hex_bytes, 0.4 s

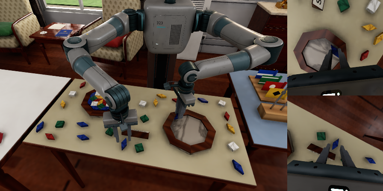R -87 638 399, 0 100 0, -99 0 -14, 41. L 186 633 541, 0 100 0, -26 0 97, 23. Base. Camera 695, 0 68 73, 100 -1 0

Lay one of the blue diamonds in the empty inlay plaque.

80A7FE918800800800AE980F80D8B7800800800FEF800800800
